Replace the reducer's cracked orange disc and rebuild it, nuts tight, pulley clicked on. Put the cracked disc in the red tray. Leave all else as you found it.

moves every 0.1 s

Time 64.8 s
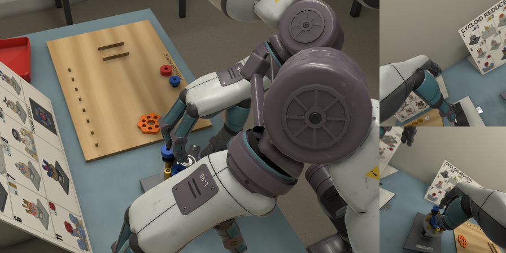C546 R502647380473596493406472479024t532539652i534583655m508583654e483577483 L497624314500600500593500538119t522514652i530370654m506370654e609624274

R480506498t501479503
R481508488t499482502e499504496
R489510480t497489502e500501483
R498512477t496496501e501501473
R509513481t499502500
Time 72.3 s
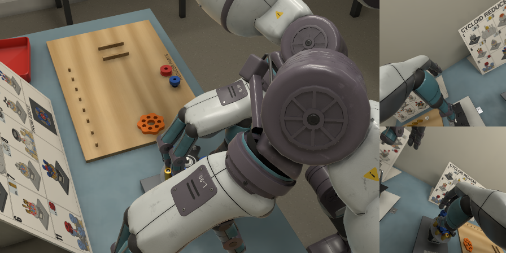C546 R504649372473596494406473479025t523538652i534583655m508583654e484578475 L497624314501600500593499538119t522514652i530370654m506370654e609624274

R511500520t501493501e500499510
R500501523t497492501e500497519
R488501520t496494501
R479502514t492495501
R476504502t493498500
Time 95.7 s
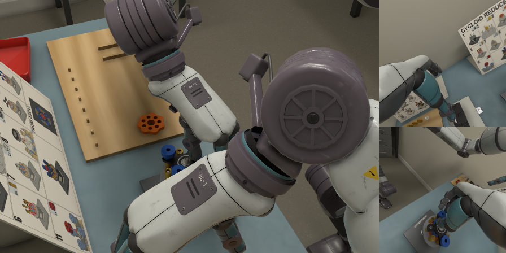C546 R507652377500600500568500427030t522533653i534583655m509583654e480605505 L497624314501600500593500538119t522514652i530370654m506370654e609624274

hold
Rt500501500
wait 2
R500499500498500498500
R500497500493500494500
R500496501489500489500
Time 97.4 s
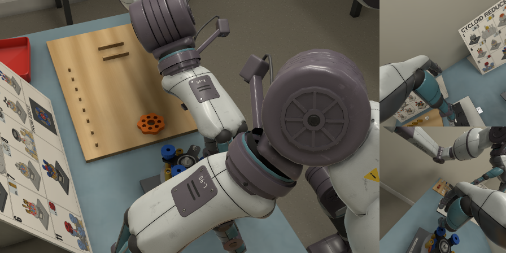C546 R514649370512596476540473412024t521539652i534583655m509584654e481610515 L497624314501600500593500538119t522514652i530370654m506370654e609624274

R495501522499513500500t505495502
R484501517500513500500t502494502e508488526
R477501507500512500500t499494501e506487515
R476500496500512500500t496495501e502490504
R480499485500512500500t494496500e498489492
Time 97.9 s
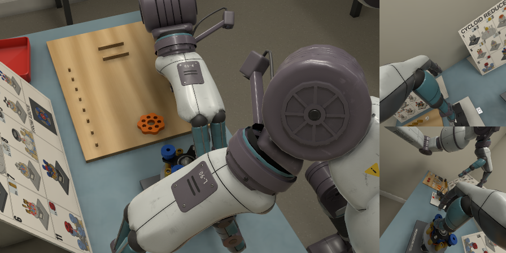C546 R505649375506596473519473406036t526527655i534583655m509584654e485604526 L497624314501600500593500538119t522514652i530370654m506370654e609624274

R489503478500512500500t493502499e495488483
R501500476500512501500t495505499
R513501482500513501500t498508499
R521499492500513501500t501508499
R522499503500513501500t506506499
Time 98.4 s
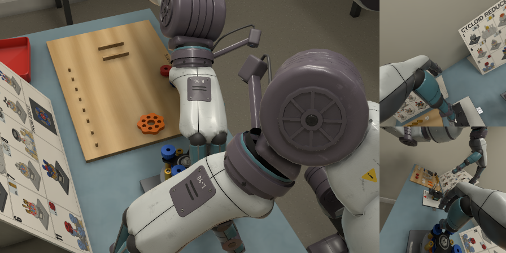C546 R508649367500596473498473404025t514538652i534583655m509584654e483598518 L497624314501600500593499538119t522514652i530370654m506370654e609625274

R518500514499513501500t509500500
R507501521499513500500t508495501
R494501523500513500500t504493502
R484500518500512500500t501493502e506502516
R477500507500512500500t497493502e503499506
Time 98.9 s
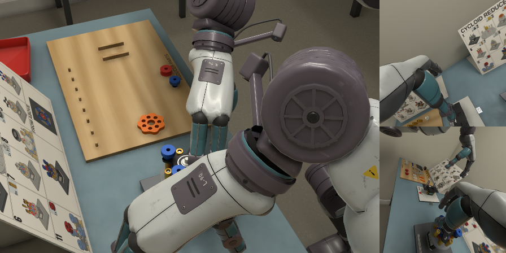C546 R507649376494596473477472407031t528532654i534583655m509584654e485600525 L497624314501600500593500538119t522514652i530370654m506370654e609624274

R476501500500511501500t494495501
R483503499t493501500
R491501500t495504499
Rt498504499
Rt500503499
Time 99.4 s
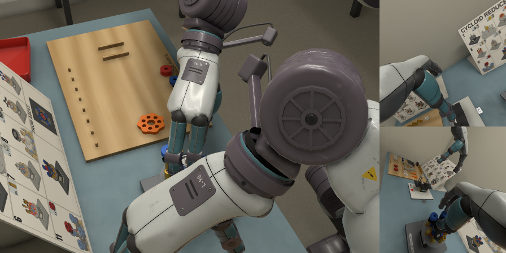C546 R501649376491596474470472409032t521531653i534583655m509584654e485601526 L497624314501600500593499538119t522514652i530370654m506370654e609624274

hold
hold
R501500498
R501500495500501500500
R498500488500507500500
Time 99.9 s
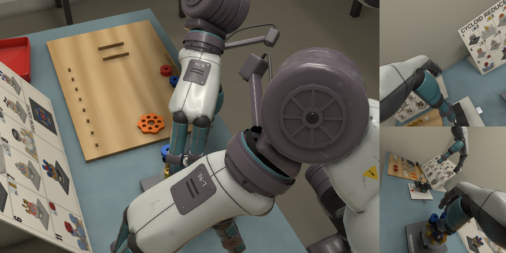C546 R501649375491596474469472409031t521532653i534583655m509584654e485601525 L497624314501600500593500538119t522514652i530370654m506370654e609624274

R495500482501513500500
R501500479501516500500
R510500481500516500500t503503500e491498459
R519500491500517501500t505502500e492498464
R522500502500517501500t507499501e495497469
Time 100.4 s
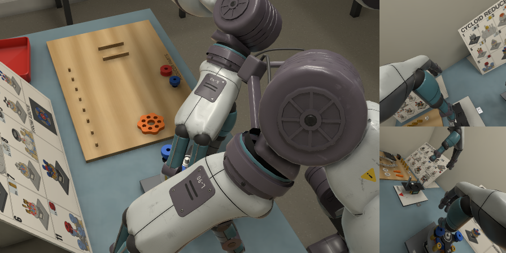C546 R504649367485596478444473421025t520538652i534583655m509584654e480601509 L497624314501600500593499538119t522514652i530370654m506370654e609624274

R518500514500517501500t506495502e497497481
R509501522500517501500t503494502e499495491
R496500524500517501500t500495501
R486500521501517500500
R478501512501517500500t494497500
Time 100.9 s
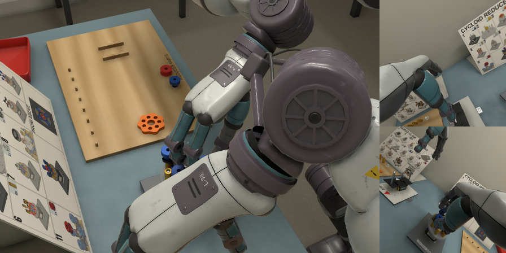C546 R504649378479596483423473442036t527528654i534583655m509584654e480600504 L497624314501600500593500538119t522514652i530370654m506370654e609624274

R475501501501516501500t493502499e499495484
R479501489501516501500t495506499
R487500480501517501500t498508499
R500500478501517500500t501507499
R512499481501517501500t505505500e499495446
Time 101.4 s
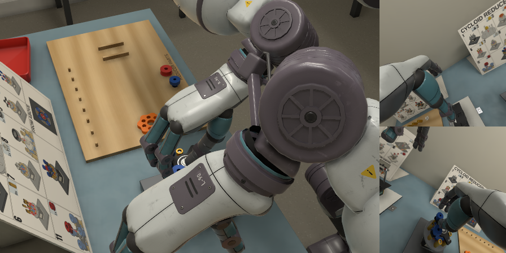C546 R497649373475596489411473464028t516535652i534583655m509584654e479599490 L496624314501600500593499538119t522514652i530370654m506370654e609624274

R521500492501516501500t506500500e503486451
R524500503501516501500t506496501e506477459
R519500514500517501500t503493501e506472473
R510500522501517501500t499491502e507474483
R498500525501517500500t496491502e506474495
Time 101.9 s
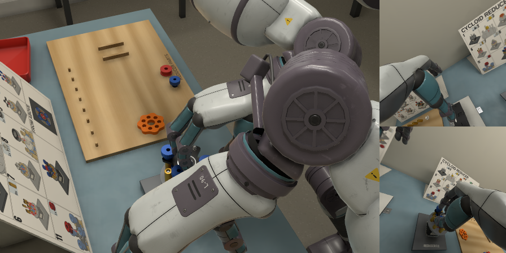C546 R506648377472596497404472494030t529533653i534583655m509584654e481589472 L497624314501600500593500538119t522514652i530370654m506370654e609624274

R487502523502517499500t492493501e506475500
R479502514502517500500t491500500e506476497
R476501504501515500500t494506499e508477492
R482497499501510500500t498508499e507477495
R491494500t502508499e506480500
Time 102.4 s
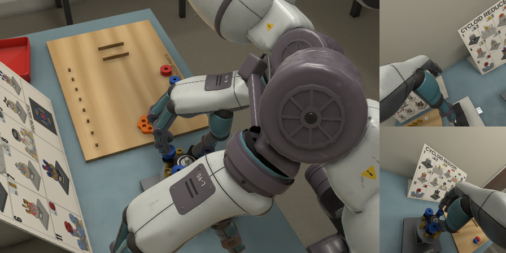C546 R497648382473596505405472517033t518530653i534583655m509584654e485577472 L496624314501600500593499538119t522514652i530370654m506370654e609624274

R499490499t503506499e506481500
R505490497500500499500t503502500e507479498
R519494489498500491500t502500500e510476493
R531501482497500482500e510478492
R524504486496500481500t501499500e506485502
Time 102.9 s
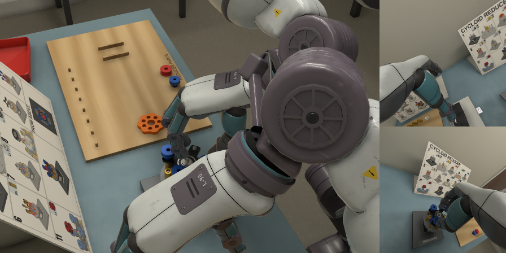C546 R504646378485599503403484517030t521534653i534583655m509584654e489566469 L497624314501600500593499538119t522514652i530370654m506370654e609624274

R508505495497500484500e499498513
R499503501498500490500e496503515
hold
hold
hold
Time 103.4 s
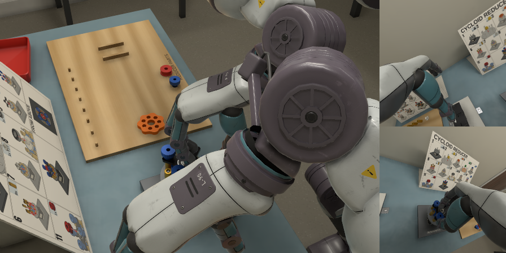C546 R507647377500600500402500518030t521533653i534583655m509584654e489565473 L496624314501600500593499538119t522514652i530370654m506370654e609624274

hold
hold
R499504500
R500508500
R501510499
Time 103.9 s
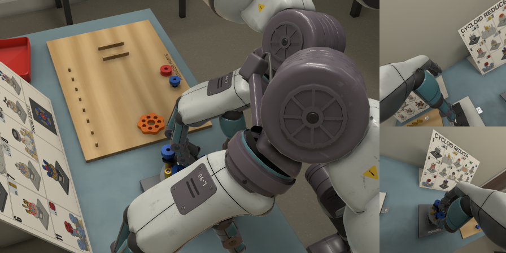C546 R507649377500600500402500518030t521533653i534583655m509584654e488566472 L497624314501600500593500538119t522514652i530370654m506370654e609624274

R501508500
R500505500i500501500
hold
Ri500502500
Rt500503500i500498500m500497500
Rt500504500i500497500m500495500
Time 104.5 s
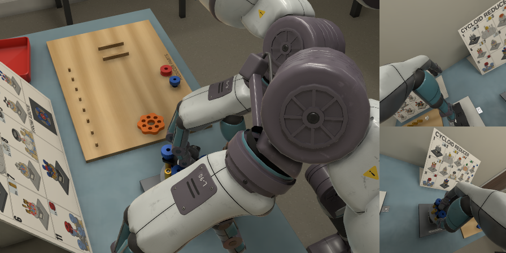C546 R507651377499600500402499518027t521534653i534581654m509582654e488567472 L497624314501600500593500538119t522514652i530370654m506370654e609624274

Rt500504500
Rt500504500i500496500m500495500
Rt500504500i500496500m500495500
Rt500499500m500495500
Ri500496500m500495500
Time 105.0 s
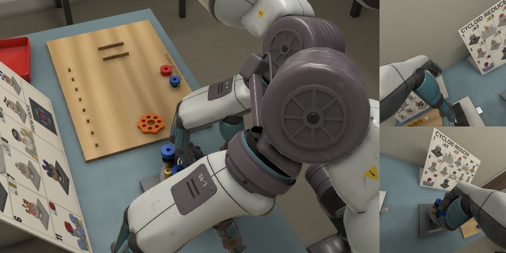C546 R507651377500600500402500518018t521537653i534576654m509576655e488568472 L497624314501600500593500538119t522514652i530370654m506370654e609624274

Rt500502499i500501500m500499499
Rt500508498i499499499m500498498
Rt501512498i499497499m500496498
Rt501512498i499495499m500495498
Rm500494498
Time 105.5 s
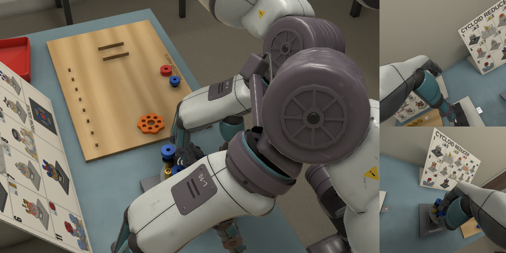C546 R507651377500600500402500517015t521539653i533575654m509575654e488568472 L497624314501600500593500538119t522514652i530370654m506370654e609624274

hold
hold
R499500500500480499500t501511497e497501522
R500500500500460499500
R500500501499451500500e493510556
R499500501499451500500e494515559
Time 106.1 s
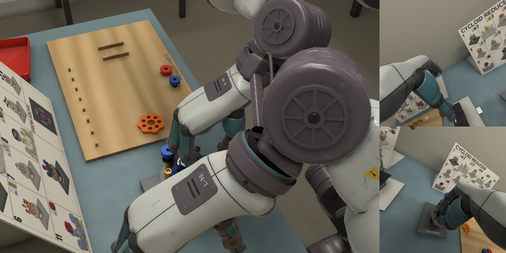C546 R507651377500600501404500473014t522540653i533574654m509574654e486569485 L497624314501600500593500538119t522514652i530370654m506370654e609624274

R500500501499450499500e497517560
R500500500499451499500
R499500500498454499500e502514547
R499500500498458498500e504508536
R499500500498461498500
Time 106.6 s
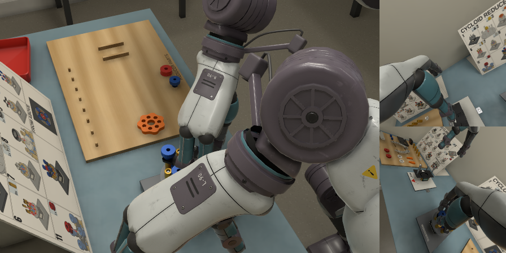C546 R507651377499600501456501410014t523540653i533575654m509574654e486575509 L497624314501600500593500538119t522514652i530370654m506370654e609624274

R499500500499464498500t498510497
R499500500499466499500e498516511
R499500499499467499500
R499500499499467499500
R499501499500467498500
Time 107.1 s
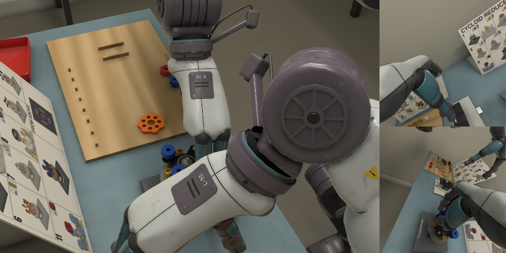C546 R507651377499600500516500401014t523540653i533575654m509574654e484585514 L497624314501600500593500538119t522514652i530370654m506370654e609624274

R499501499500466499500e490529487
R499501499500462499500
R500500499501459499500e490529470
R500501498501455499500t497510497e491525461
R500500498501456499500
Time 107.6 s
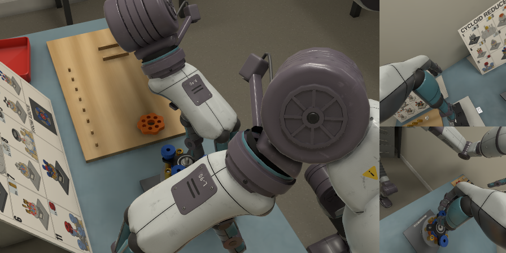C546 R507651377499600499576500435014t522540653i533575654m509575654e480600503 L497624314501600500593499538119t522514652i530370654m506370654e609625274

R500498498501472499500
R500498499
R500495499501498500500
R501492499e500494496
R501488499e501489499
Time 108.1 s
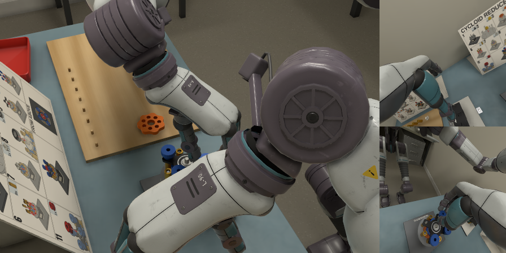C546 R507649377500600500590500456014t521540653i533574654m509575655e479602495 L497624314501600500593500538119t522514652i530370654m506370654e609624274

R500485500
R500489500
hold
hold
hold
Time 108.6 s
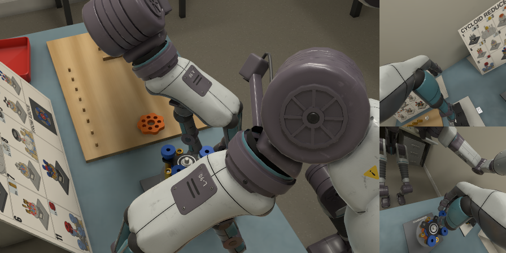C546 R507645377500600500590500456014t521540653i533574654m509575655e479599495 L497624314501600500593499538119t522514652i530370654m506370654e609624274

hold
R499499512t500510497
R496499525
R493498542e505501542
R492498554e508502551
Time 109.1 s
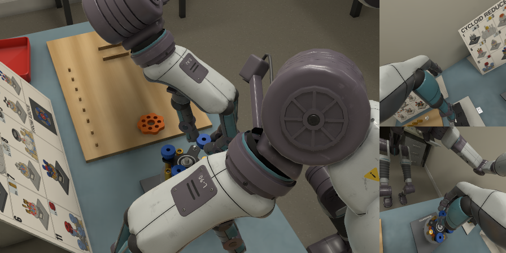C546 R505645386500600500590500456014t521540653i533575654m509575655e480600504 L497624314501600500593500538119t522514652i530370654m506370654e609624274

R491498563e512504558
R490501565e516506562
R490508565e519508559
R491518563501499499500e522511558
R491528561e523516552
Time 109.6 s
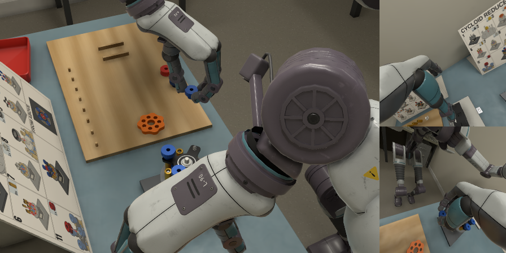C546 R500648419500600499590500456014t521540653i533574654m509575655e489604536 L497624314501600500593500538119t522514652i530370654m506370654e609624274

R491533558e525517550
R491537557e527516547
R492536554e528513543
R494538542e522513531
R497537526t501510498
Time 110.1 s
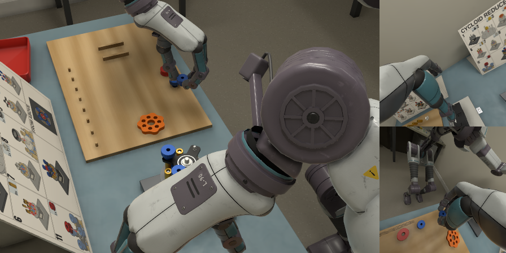C546 R496666447500600499590499456014t521540653i533574654m509575655e502612560 L497624314501600500593500538119t522514652i530370654m506370654e609624274

R498528511
R500519503
R500511500
R500509500t500507498m500495499
R500505500t500502499i500499499m500498499
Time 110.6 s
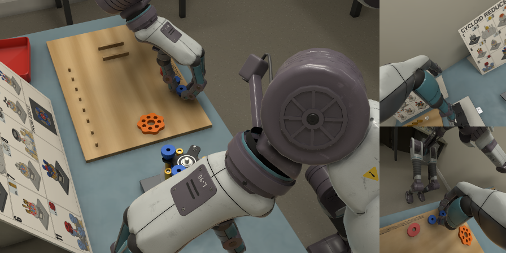C546 R495676450500600500590500456014t521540653i533575654m509575655e504616561 L497624314501600500593500538119t522514652i530370654m506370654e609624274

Rt500499500i500501500m500501500
hold
Ri500501500m500501500
Rt500499500i500501500m500501500
Rt500497500i500503500m500503500
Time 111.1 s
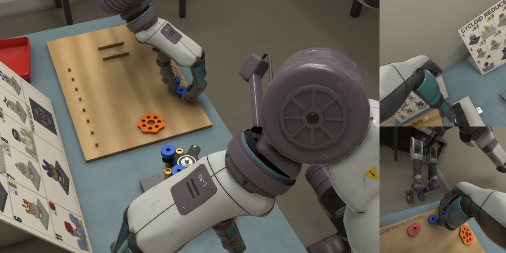C546 R495677450500600500590500456018t521538653i534576654m509577655e504616561 L497624314501600500593500538119t522514652i530370654m506370654e609624274

Rt500493500i500507500m500508500
Rt500495500i500507500m500507500
Ri500504501m500503500
hold
Ri500499500
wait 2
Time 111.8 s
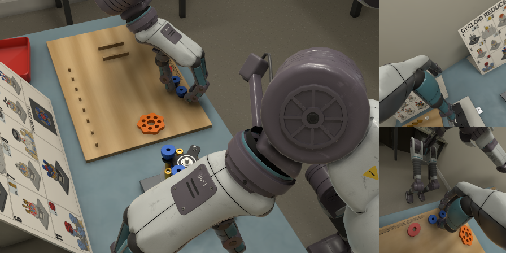C546 R495677450500600500590500456030t521533653i534583655m509583655e504616561 L497624314501600500593500538119t522514652i530370654m506370654e609624274

R500491500
R500481498500501500500
R499470489500510500500e500487501
R499464478500522500500t500501500m500499500
R498464466500534500500
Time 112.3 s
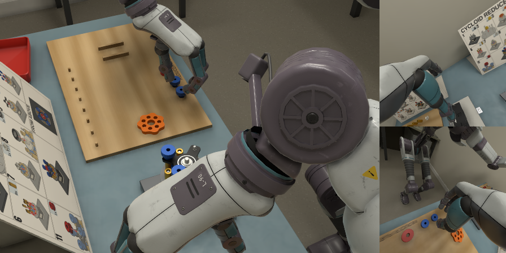C546 R495666445500600500583500444030t521533653i534582655m509583655e504611562 L497624314501600500593499538119t522514652i530370654m506370654e609624274

R497468458500542500500e500484499
R497473457500544500500
R497475460499541501500
R498477462498539501500
R498479464498537501500e494481490
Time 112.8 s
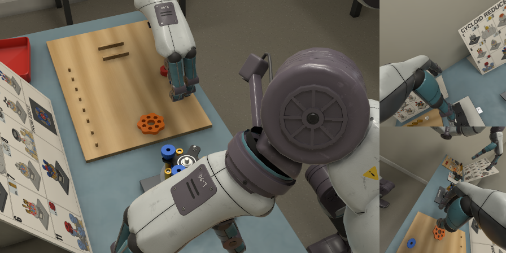C546 R494651424500600502524502403029t521533653i534582655m509582655e502603559 L497624314501600500593499538119t522514652i530370654m506370654e609624274

R499484465498535501500e491479484
R498487465499535501500e488478480
R498490465499535501500e485478473
R498494465499535501500e480490464
R499499465499534502500e474507456
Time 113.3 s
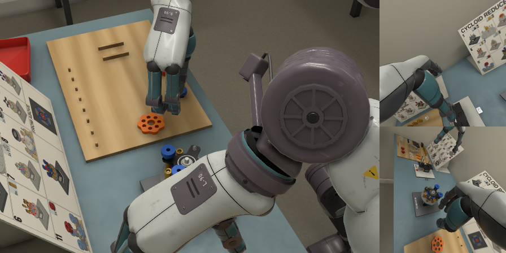C546 R493645408501600501467501405029t521533653i534582655m509582655e495593545 L497624314501600500593499538119t522514652i530370654m506370654e609624274

R498501464500536502500e470521444
R497502459500541501500e469514428
R497503456500543501500
R498503462500536502500
R500502474501525503500e491482446
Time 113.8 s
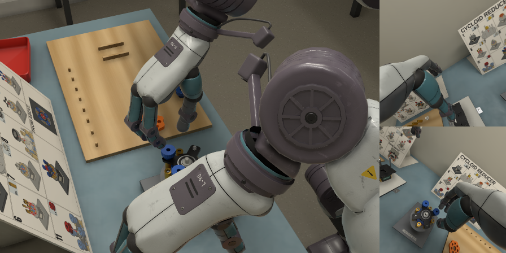C546 R492645388502600500415502448029t521533653i534582655m509582655e481597511 L497624314501600500593499538119t522514652i530370654m506370654e609624274

R500501488501513502500e497484471
Re500491488
R499500500500501501500
hold
hold
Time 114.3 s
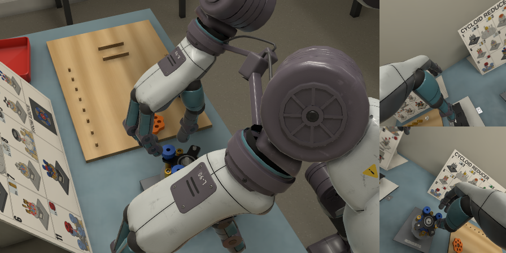C546 R492646384500600500407500463029t521533653i534582655m509582655e481593504 L497624314501600500593500538119t522514652i530370654m506370654e609624274

hold
hold
R500508501
R499515500
R499517500
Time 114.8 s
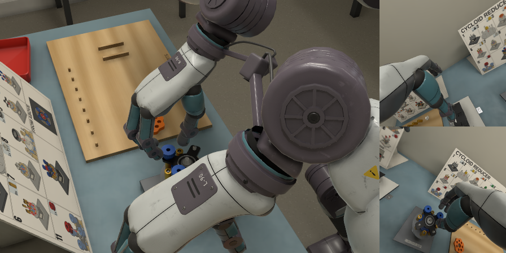C546 R492649383500600500407500463029t521533653i534582655m509582655e480595503 L497624314501600500593500538119t522514652i530370654m506370654e609624274

R500512500
R500506500
hold
R500500500
Rt500502500i500498500m500498500
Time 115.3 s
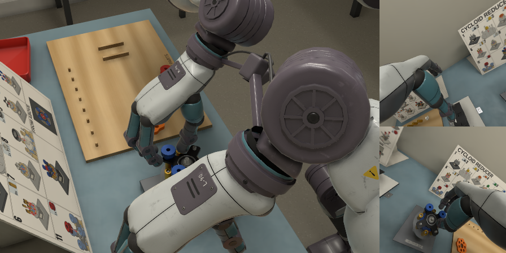C546 R491652383500600500407500463028t521533653i534582655m509582655e480597503 L497624314501600500593500538119t522514652i530370654m506370654e609624274

Rt500505500i500495500m500494500
Rt500505500
Rt500505500i500495500m500494500
Rt500499500i500495500m500494500
Ri500495500m500499500
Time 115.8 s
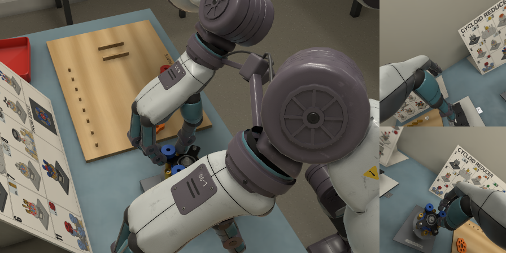C546 R491652383500600500407500463019t521536654i534575655m509575656e480597503 L497624314501600500593500538119t522514652i530370654m506370654e609624274

Ri500497500m500500499
Rt501512498i499497499m500495498
Rt502520494i499494497m499491496
hold
Rt501518495i499492498m499491497
Ri498492498m500491497
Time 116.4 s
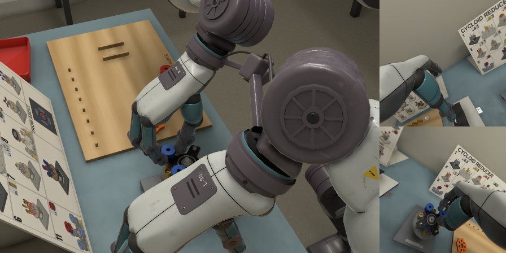C546 R491652383500600500407500463015t522539653i534574655m509574655e480597503 L497624314501600500593500538119t522514652i530370654m506370654e609624274

hold
hold
R500500500500483499500e503501518
R500500500500465499500
R500500501500457499500t501519494m499491496
R500500501499456499500t499521494i499491497m499491496e508510536
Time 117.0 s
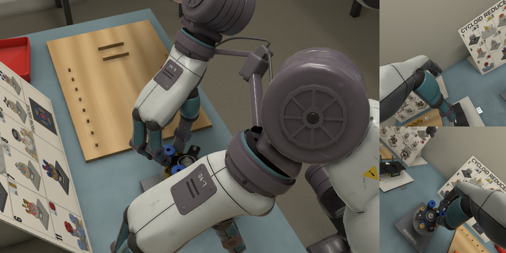C546 R491652384500600502428501431013t524540653i533575655m509572654e482599514 L497624314501600500593500538119t522514652i530370654m506370654e609624274

R500500500499458499500t498522493i498488496m500491496
R500500499498459499500t497522492i498487495e506503522
R500500499498460499500t494521492
R501499499499461499500m500494497
R501499499500462499500
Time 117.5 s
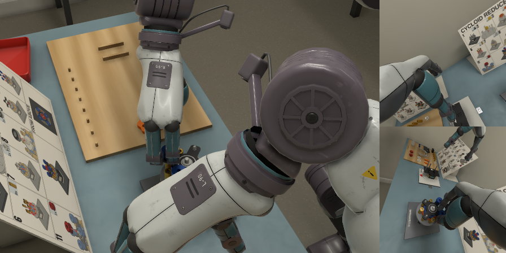C546 R491652384499600501486501401011t526541653i534575655m509571654e484602523 L497624314501600500593500538119t522514652i530370654m506370654e609624274

R500500499500462499500e495516487
R500500499500461499500
R500500499500459499500e493517475
R500499499500463499500t499514496i498493498m500494498
R500499499501477499500t500503499i500498499m500499499
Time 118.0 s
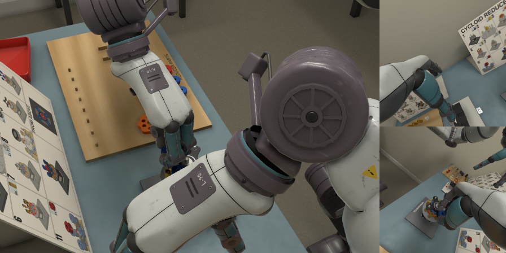C546 R491652384499600499558500418012t523541653i534574655m508571654e481611514 L496624314501600500593500538119t522514652i530370654m506370654e609624274

R501500499t499499500i500499500m500502500
Ri500499499
Rt498499500i499500500m501504501
Rm501505501
Rt499497500i499503500m501508501
Rt499493500i499507499m501515501
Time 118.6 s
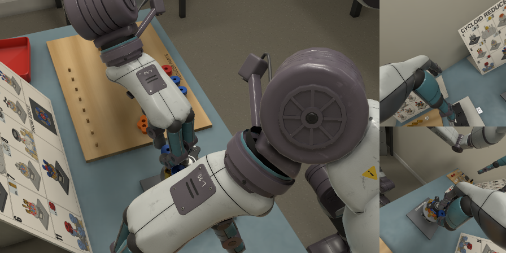C546 R491652383500600500564500423016t523537653i534577655m508571653e481612511 L497624314501600500593499538119t522514652i530370654m506370654e609624274

Rt499493500i499508499m501518501
Rt499497500i500505500m501518502
Ri500501500m501515502
Rt500501500
Ri500500501m502513504
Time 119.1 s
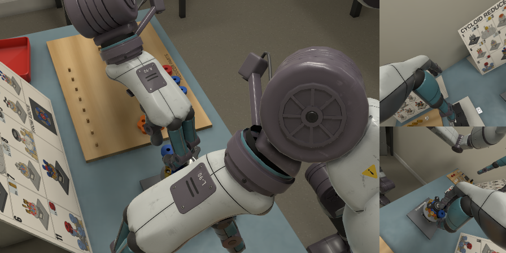C546 R491651384500600499564500423030t521532653i533583654m509581651e481612512 L497624314501600500593500538119t522514652i530370654m506370654e609624274

Rm502513505
R502502499499500499500m501514505
R503500499494500494500m501514505
R503499499489499490500
R501499500487499488500m501512504e505526516
